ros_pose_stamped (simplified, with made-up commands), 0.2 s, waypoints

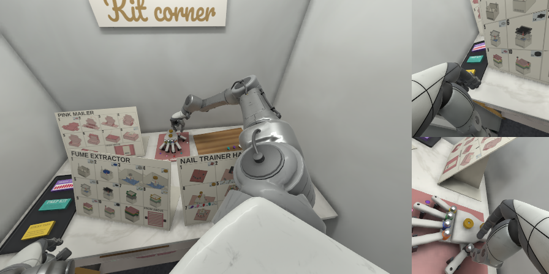R 680 -526 92, 0 0 -100, 92 39 0, 11, tips 15 31 134, 17 70 136, 7 47 80, -11 43 71. L 469 134 133, 0 0 -100, -100 0 0, 104, tips 9 10 133, 25 -112 135, 6 -113 135, -11 -113 131. Base. Head -53 41. Camera 106 -70 659, 45 -60 -66, -80 -61 0
right_pose: {position: {x: 0.6802, y: -0.5257, z: 0.0921}, orientation: {x: -0.553, y: -0.833, z: -0.002, w: 0.001}}
right_gripper: {position: 0.0107}
right_thumb: {thumb_x: 0.0154, thumb_y: 0.0315, thumb_z: 0.1341}
right_index: {index_x: 0.0167, index_y: 0.0695, index_z: 0.1356}
right_middle: {middle_x: 0.0069, middle_y: 0.0471, middle_z: 0.0802}
right_ring: {ring_x: -0.0106, ring_y: 0.0435, ring_z: 0.0714}
left_pose: {position: {x: 0.4685, y: 0.1340, z: 0.1326}, orientation: {x: -0.707, y: 0.707, z: 0.001, w: 0.000}}
left_gripper: {position: 0.1037}
left_thumb: {thumb_x: 0.0088, thumb_y: 0.0099, thumb_z: 0.1331}
left_index: {index_x: 0.0249, index_y: -0.1125, index_z: 0.1348}
left_middle: {middle_x: 0.0065, middle_y: -0.1126, middle_z: 0.1353}
left_ring: {ring_x: -0.0114, ring_y: -0.1133, ring_z: 0.1313}
base: {forward: 0.0000, left: 0.0000, turn_left: 0.000}
head: {pan: -0.919, tilt: 0.720}

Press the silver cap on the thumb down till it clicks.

right_pose: {position: {x: 0.6808, y: -0.5259, z: 0.0929}, orientation: {x: -0.553, y: -0.833, z: -0.002, w: 0.001}}
right_gripper: {position: 0.0013}
right_thumb: {thumb_x: 0.0156, thumb_y: 0.0397, thumb_z: 0.1331}
right_index: {index_x: 0.0177, index_y: 0.0602, index_z: 0.1336}
right_middle: {middle_x: 0.0069, middle_y: 0.0472, middle_z: 0.0782}
right_ring: {ring_x: -0.0106, ring_y: 0.0435, ring_z: 0.0694}
left_pose: {position: {x: 0.4685, y: 0.1340, z: 0.1327}, orientation: {x: -0.707, y: 0.707, z: 0.001, w: 0.000}}
base: {forward: 0.0000, left: 0.0000, turn_left: -0.001}
head: {pan: -0.917, tilt: 0.721}
